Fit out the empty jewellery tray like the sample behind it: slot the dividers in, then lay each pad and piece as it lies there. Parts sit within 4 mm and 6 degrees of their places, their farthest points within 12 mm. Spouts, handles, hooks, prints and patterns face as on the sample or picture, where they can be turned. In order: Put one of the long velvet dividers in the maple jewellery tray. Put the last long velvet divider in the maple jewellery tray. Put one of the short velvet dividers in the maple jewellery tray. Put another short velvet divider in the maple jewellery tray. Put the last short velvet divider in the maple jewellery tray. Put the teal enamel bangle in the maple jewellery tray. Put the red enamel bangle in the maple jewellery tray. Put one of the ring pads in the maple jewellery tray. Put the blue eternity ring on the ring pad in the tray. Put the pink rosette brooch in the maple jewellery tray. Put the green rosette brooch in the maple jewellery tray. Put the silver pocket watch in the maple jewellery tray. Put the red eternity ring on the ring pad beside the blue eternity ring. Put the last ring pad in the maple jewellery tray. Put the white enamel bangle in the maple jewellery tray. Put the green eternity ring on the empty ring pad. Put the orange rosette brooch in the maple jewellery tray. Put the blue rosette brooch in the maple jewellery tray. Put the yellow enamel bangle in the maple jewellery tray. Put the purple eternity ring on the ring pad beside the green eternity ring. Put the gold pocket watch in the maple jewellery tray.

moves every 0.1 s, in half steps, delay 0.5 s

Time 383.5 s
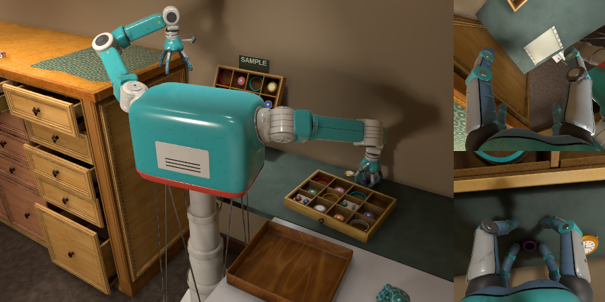C530 R649753612500600500500500600051t500468623i532500623m500532623r467500623e618663558 L444641676501600500592499462126t500573623i573500623m500427623r427500623e378615660

Rt500504499i494500498m500494498r507500498
Ri494500498m500494498
Rt500504499i493500498m500493498r508500498
Ri496500499
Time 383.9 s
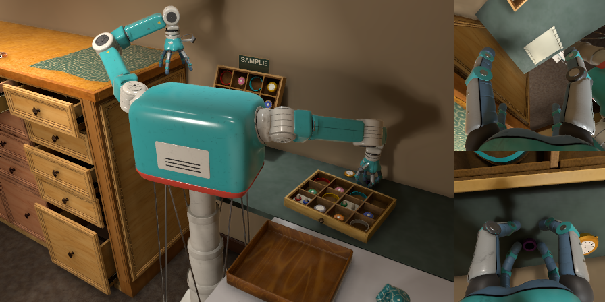C530 R649753612500600500500500600043t500472623i528500623m500528623r472500623e618663557 L444641676501600500592499462126t500573623i573500623m500427623r427500623e378615659

Rr506500498
hold
hold
R499480498e505482497
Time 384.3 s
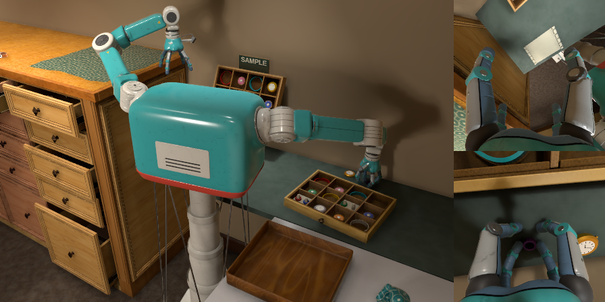C530 R649753612500600500500500600036t500477622i522500621m500526622r475500623e618663557 L444641676501600500592499462126t500573623i573500623m500427623r427500623e378615659

R499458498500502500500
R495442490500510500500
R487438480500518500500
R484450470500526500500
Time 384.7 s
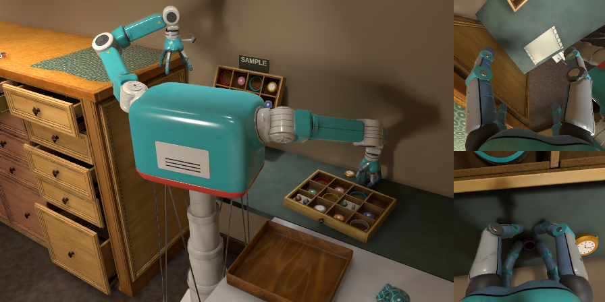C530 R649753612500600500500500600035t500478622i520500621m500526623r476500623e618663557 L444641676501600500592499462126t500573623i573500623m500427623r427500623e378615659

R482468461499532502500
R481482457499536502500
R484488456500538500500
R484492456500536500500
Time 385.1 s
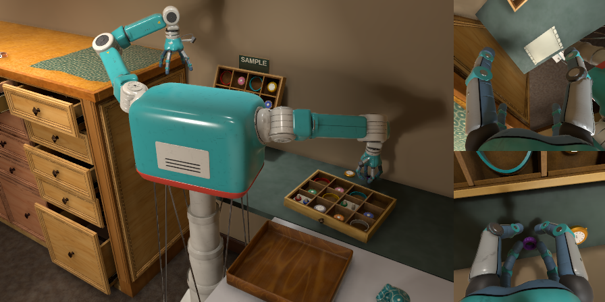C530 R647742610500600500507500600035t500478622i520500621m500526623r476500623e620654552 L444641676501600500592499462126t500573623i573500623m500427623r427500623e378615660

R486496454499536502500
R486496454499536502500
R486498454500536500500
R486498454500536500500
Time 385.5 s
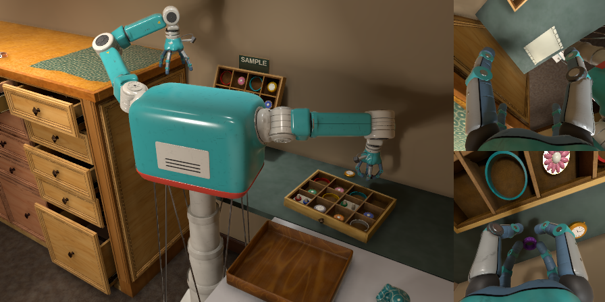C530 R644738602500600500533500595035t500478622i520500621m500526623r476500623e621648543 L444641676501600500592499462126t500573623i573500623m500427623r427500623e378615660

R484498456500536500500
R481498457500536500500
R481498459499538502500
R478496460499538502500
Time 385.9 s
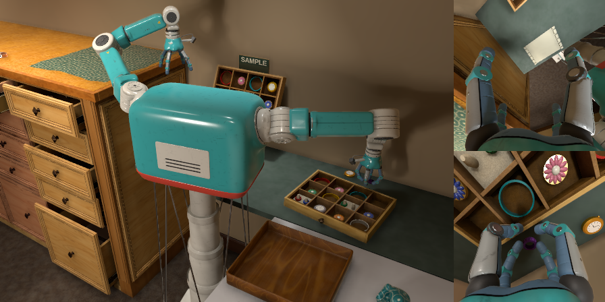C530 R641737592500600500557500582035t500478622i520500621m500526623r476500623e621644535 L444641676501600500592499462126t500573623i573500623m500427623r427500623e378615660

R475496464498536499500
R470498466498536499500
R465498469500536500500
R462500472500536500500
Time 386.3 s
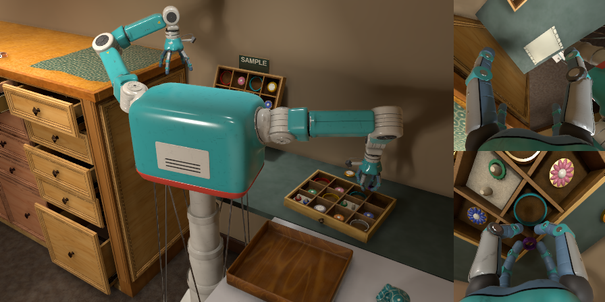C530 R637737583500600500578500563035t500478622i520500621m500526623r476500623e619639529 L444641676501600500592499462126t500573623i573500623m500427623r427500623e378615660

R457502477499536502500
R455502483499534502500
R455504489500530500500
R462508493500524500500
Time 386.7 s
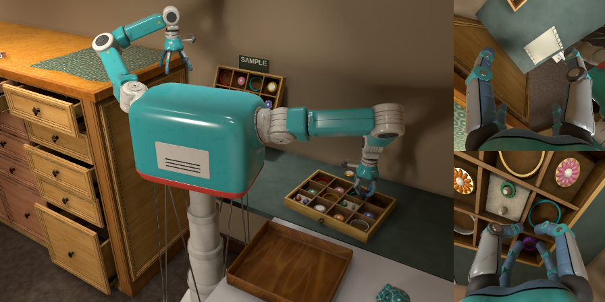C530 R630737575500600500592500540035t500478622i520500621m500526623r476500623e618635524 L444641676501600500592499462126t500573623i573500623m500427623r427500623e378615659

R473510494500516500500
R486508498500508500500
hold
hold
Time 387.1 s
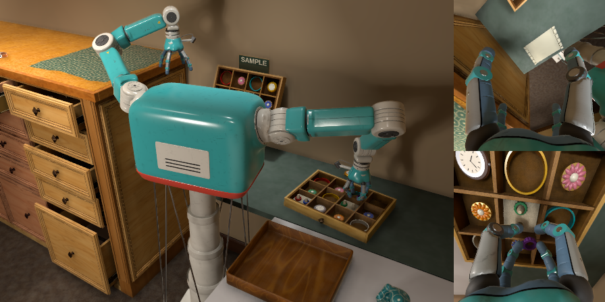C530 R622738572500600500598500518035t500478622i520500621m500526623r476500623e617633522 L444641676501600500592499462126t500573623i573500623m500427623r427500623e378615659

R501498498
hold
hold
hold
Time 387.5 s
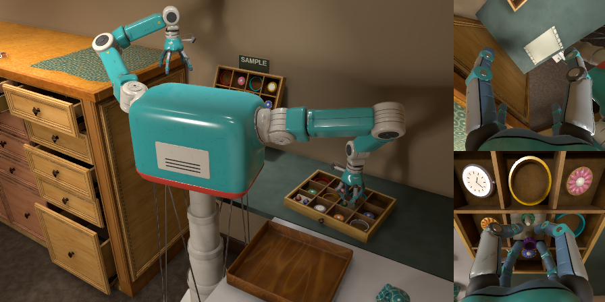C530 R617740571500600500600500508035t500478622i520500621m500526623r476500623e617634522 L444641676501600500592499462126t500573623i573500623m500427623r427500623e378615659

R501500498
R502502494
R502504492
R504504493
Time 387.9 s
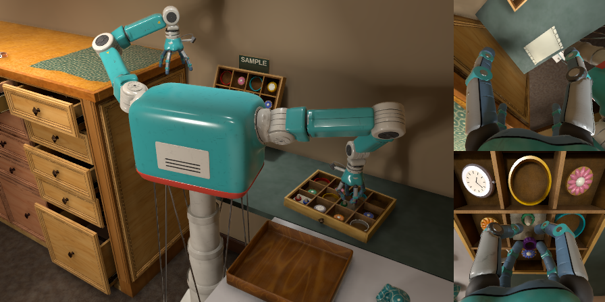C530 R617740571500600500600500508035t500478622i520500621m500526623r476500623e617634522 L444641676501600500592499462126t500573623i573500623m500427623r427500623e378615659

R502506494
R501508498
R500510500
R501510498
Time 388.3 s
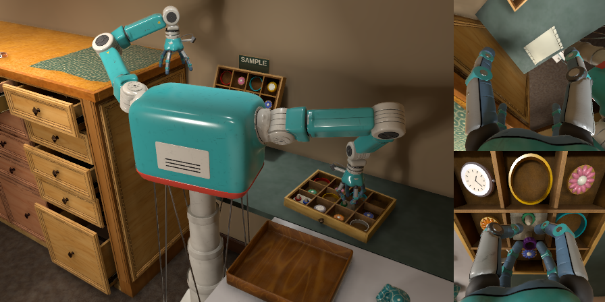C530 R618741570500600500600500508035t500478622i520500621m500526623r476500623e617635522 L444641676501600500592499462126t500573623i573500623m500427623r427500623e378615659

R499510498
R498508499
R498508499
R501510498
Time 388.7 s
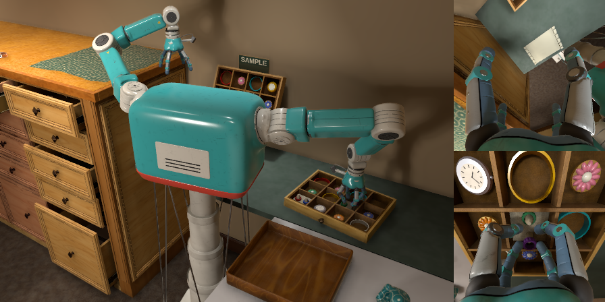C530 R618743570500600500600500508035t500478622i520500621m500526623r476500623e618636522 L444641676501600500592499462126t500573623i573500623m500427623r427500623e378615659

R501510498
R500508500e503504511
R501496498i501500501e500500500
R501496498
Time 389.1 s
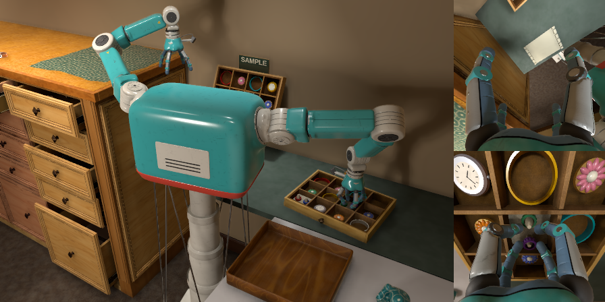C530 R618746570500600500600500508035t500478622i520500621m500526623r476500623e618638523 L444641676501600500592499462126t500573623i573500623m500427623r427500623e378615659

R499498498
hold
hold
hold
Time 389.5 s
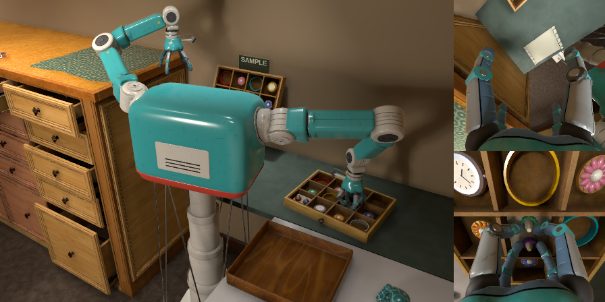C530 R618747570500600500600500508035t500478622i519500621m500526623r476500623e618638523 L444641676501600500592499462126t500573623i573500623m500427623r427500623e378615659

hold
Rt500499500i503500501m500496499r503500499
Rt500495501i507500502m500500499r498500500
Rt500493501i510500502m500503500r495500500
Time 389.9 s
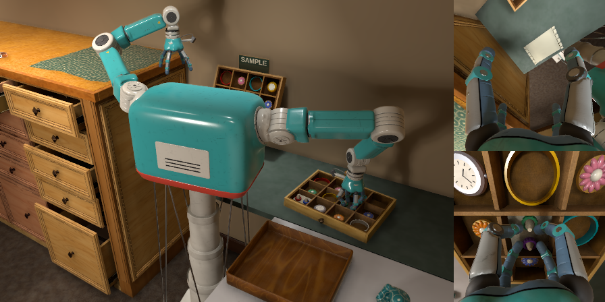C530 R618747570500600500600500508035t500478622i519500621m500526623r476500623e618638523 L444641676501600500592499462126t500573623i573500623m500427623r427500623e378615659

Rt500494501i511500502m500503500r495500500
Ri511500502r495500500
Ri510500502r498500500
R499498502
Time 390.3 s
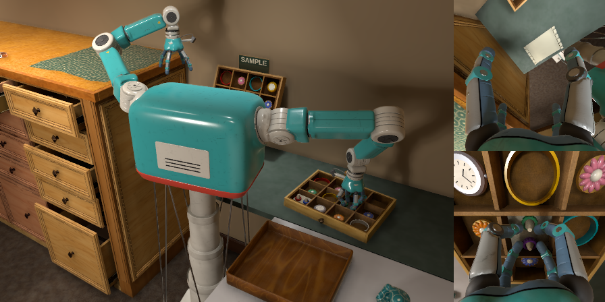C530 R618747570500600500600500508037t500477622i520500621m500527623r475500623e618638523 L444641676501600500592499462126t500573623i573500623m500427623r427500623e378615659

Ri501500500
Ri498500500
hold
Ri498500500
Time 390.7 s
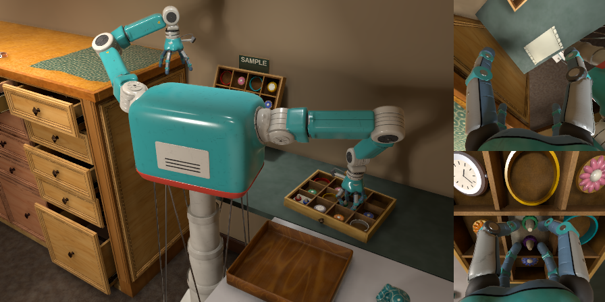C530 R618747570500600500600500508045t500471623i529500623m500529623r470500623e618638523 L444641676501600500592499462126t500573623i573500623m500427623r427500623e378615659

hold
Ri499500500
hold
R498496499
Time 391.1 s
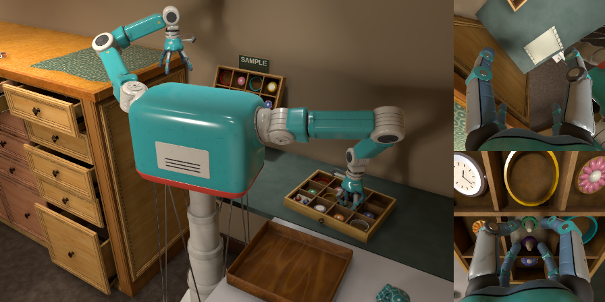C530 R618747570500600500600500508045t500471623i531500623m500529623r470500623e618638523 L444641676501600500592499462126t500573623i573500623m500427623r427500623e378615659

R501482498
R501468498
R501474498
hold
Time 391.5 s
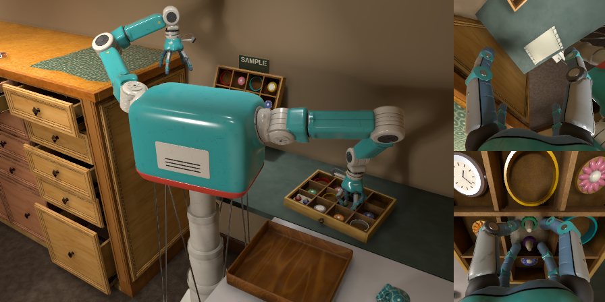C530 R618747570500600500600500508045t500471623i530500623m500529623r470500623e618638523 L444641676501600500592499462126t500573623i573500623m500427623r427500623e378615659

hold
hold
R505476520500498500500t500492500i508500500m500508500r493500500
R510456545500494500500t500483500i516500500m500516500r484500500
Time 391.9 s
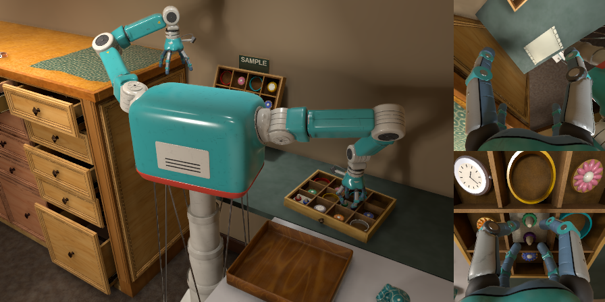C530 R618743570500600500600500508045t500471623i530500623m500529623r470500623e617635522 L444641676501600500592499462126t500573623i573500623m500427623r427500623e378615659

R517460570500492500500m500516500
R520478587500492500500r489500500
R522490596500492500500
R520496595500490500500
R520498595500490500500
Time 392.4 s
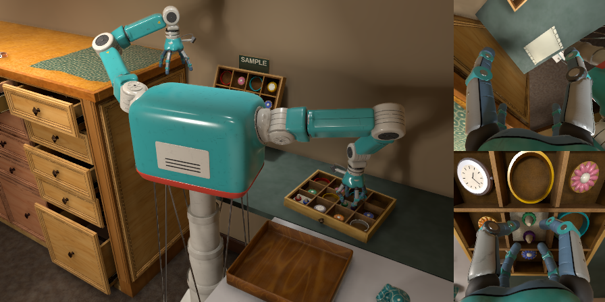C530 R619739573500600500600500509052t500467623i533500623m500533623r467500623e618635523 L444641676501600500592499462126t500573623i573500623m500427623r427500623e378615659

R520498595501490498500i501500500
R522502596501492498500e499536583
R521508593501492498500
R518520580500492500500
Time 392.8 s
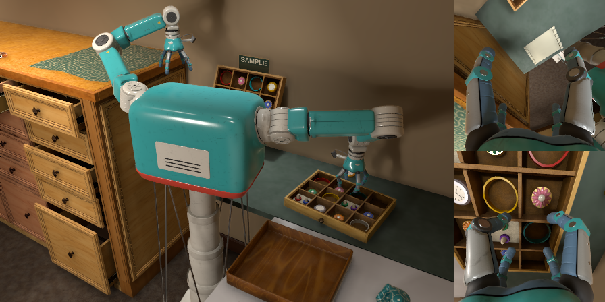C530 R624735592499600500599501515078t500454623i545500623m500546623r454500623e621643534 L444641676501600500592499462126t500573623i573500623m500427623r427500623e378615659

R513532562500494500500
R507534540502496499500
R503530518
R501518502
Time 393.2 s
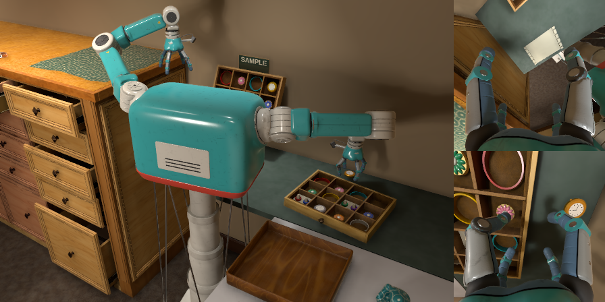C530 R628736613500600500598500522079t500454623i546500623m500546623r454500623e620652552 L444640676501600500592499462126t500573623i573500623m500427623r427500623e378615659

R501506498
hold
hold
hold
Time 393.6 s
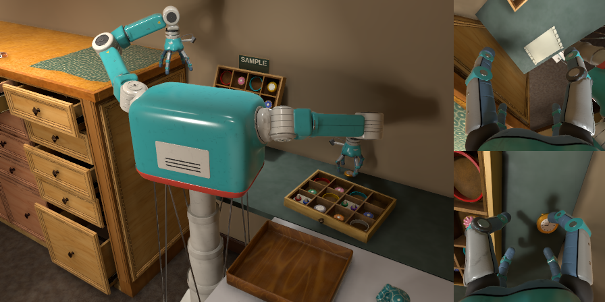C530 R631743625499600500597501526079t500454623i546500623m500546623r454500623e618659562 L444641676501600500592499462126t500573623i573500623m500427623r427500623e378615659

hold
hold
R500500500
R500504500
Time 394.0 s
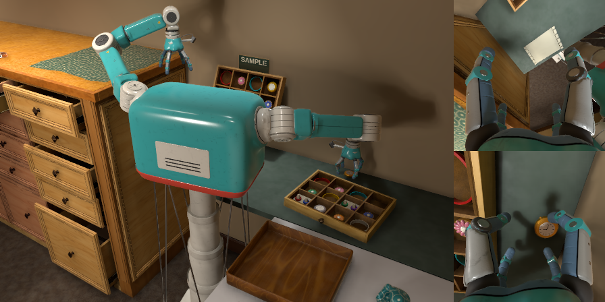C530 R631745626500600500597500526079t500454623i546500623m500546623r454500623e617660562 L444641676501600500592499462126t500573623i573500623m500427623r427500623e378615659

R500508500
R500510500
R500510500
R499508498
R499508498
R501508498
R501508498
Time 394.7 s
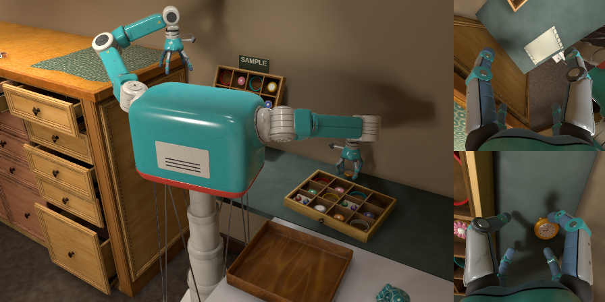C530 R631747626500600500597500526079t500454623i546500623m500546623r454500623e617661562 L444641676501600500592499462126t500573623i573500623m500427623r427500623e378615659

R498510499
R498510499
R501508498
R501508498
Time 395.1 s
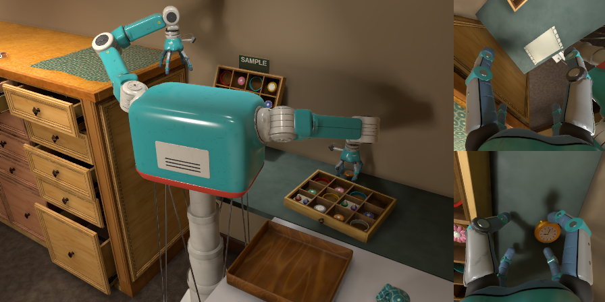C530 R631750626500600500597500526079t500454623i546500623m500546623r454500623e616663563 L444641676501600500592499462126t500573623i573500623m500427623r427500623e378615659

R498508499
R498508499
R499498498
hold
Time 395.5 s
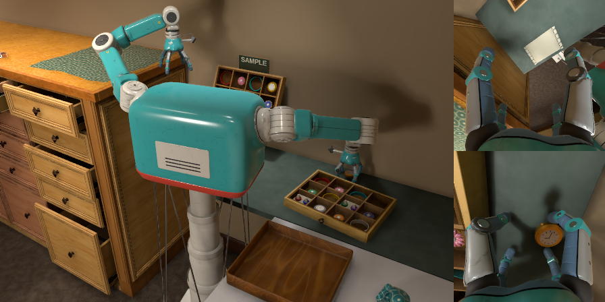C530 R631752626500600500597500526079t500454623i546500623m500546623r454500623e616665564 L444641676501600500592499462126t500573623i573500623m500427623r427500623e378615659

R500498500
hold
hold
Rm500500501
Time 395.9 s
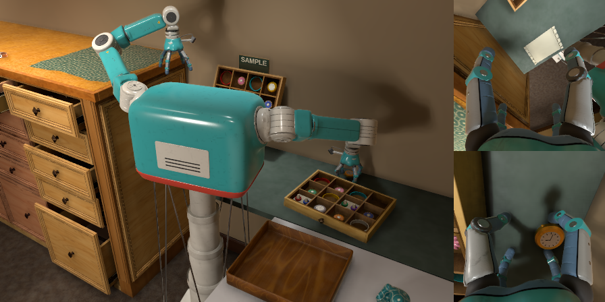C530 R631753626500600500597500526079t500454623i546500623m500546623r453500623e616665564 L443641676501600500592499462126t500573623i573500623m500427623r427500623e378615659

Rt500503500i497500500m500496501r504500500
R500496500t500505500i495500500m500495500r505500500
Rt500505500m500495500r505500500
Rt500505500i495500500m500495500r505500500
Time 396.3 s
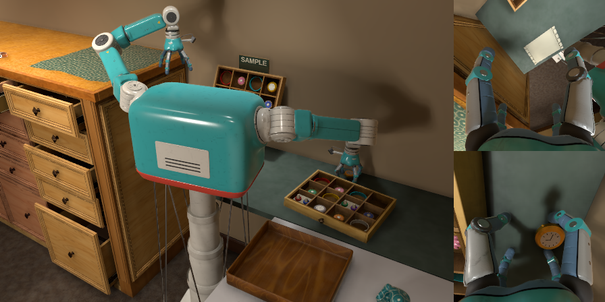C530 R631753626500600500597500526078t500454623i546500623m500546623r454500623e616665564 L444641676501600500592499462126t500573623i573500623m500427623r427500623e378615659

Rt500504500i495500500m500495500r505500500
R499496498i494500499m500494499r505500499
Rt500506499i490500498m500490498r509500499
Rt500508498i486500497m500486497r512500498
Rt500499500i499500500m500498500r499500501
R498496499t500497501i499500500
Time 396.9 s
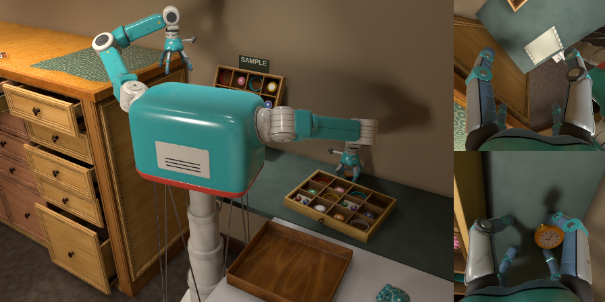C530 R631753626500600500597500526067t500460623i541500623m500541623r460500623e616665564 L444641676501600500592499462126t500573623i573500623m500427623r427500623e378615659

R487496509
R473496521m500497500
R457496533i497500500m500496500
R447496539498500499500
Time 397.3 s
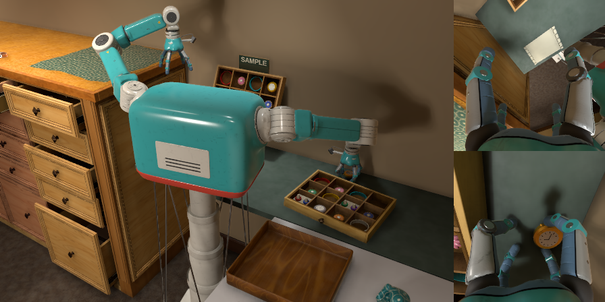C530 R631753626500600500597500526059t500467622i538500623m500539623r469500622e616665564 L444641676501600500592499462126t500573623i573500623m500427623r427500623e378615659

R441498539i496500500m500495500
R439496538
R437496538m500495500
R437498536i495500500
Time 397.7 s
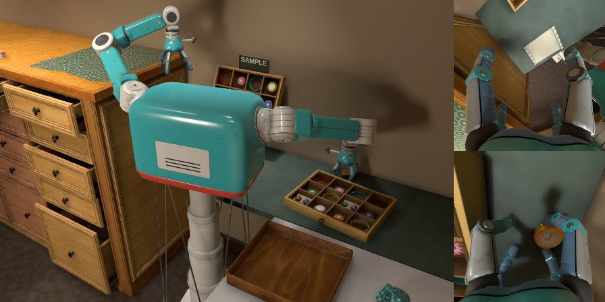C530 R626753630500600500597500526064t500463623i540500623m500540623r463500623e614666567 L444641676501600500592499462126t500573623i573500623m500427623r427500623e378615659

R437496536m500495499e481502536
R437496536i494500499m500494499
R437496536
R438498534
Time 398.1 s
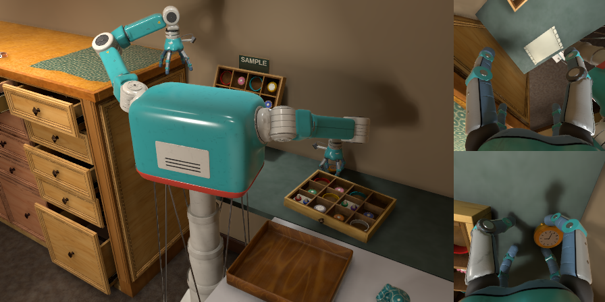C530 R613753639500600499597500526063t500463623i540500624m500539624r463500623e611668575 L444641676501600500592499462126t500573623i573500623m500427623r427500623e378615659

R437496523i494500499
R435496508m500494499
R436498485
R442496464i493500499m500493499
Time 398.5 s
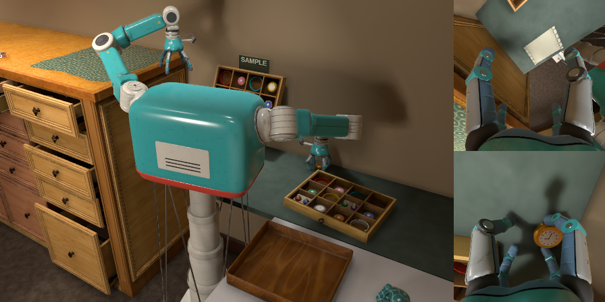C530 R599753648500600499597500526063t500463623i539500624m500539624r463500623e606669583 L444641676501600500592499462126t500573623i573500623m500427623r427500623e378615659

R453496459m500493498e513494485
R464496467
R476496481i493500498m500493498
R490498491i492500498
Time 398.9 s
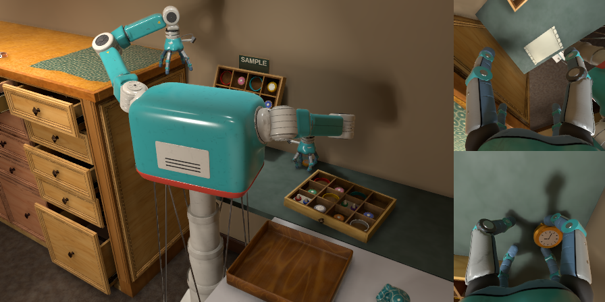C530 R585753650500600499597500526063t500463623i539500624m500539624r463500623e603671586 L444641676501600500592499462126t500573623i573500623m500427623r427500623e378615659

hold
Rm500492499
hold
hold
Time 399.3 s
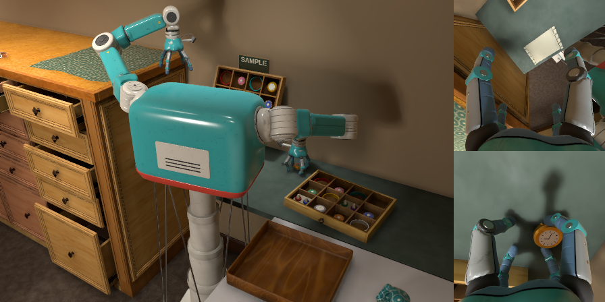C530 R577753643500600500597500526063t500463623i539500623m500539623r463500623e605670584 L444641676501600500592499462126t500573623i573500623m500427623r427500623e378615659

Ri492500499
hold
Rm500491499
hold
Rt500497500i494500499m500493499r497500500
Rt500492500i500500499m500500499r492500500
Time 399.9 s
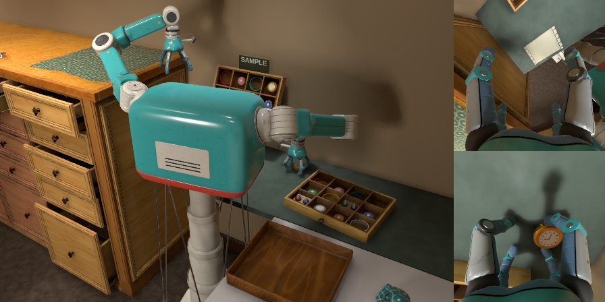C530 R577753643500600499597500526063t500463623i539500623m500539623r463500623e605670584 L444641676501600500592499462126t500573623i573500623m500427623r427500623e378615659

Ri501500499m500501499
Ri502500499m500502499
Ri502500500m500502500
Ri502500500m500502500
Ri503500501m500503501
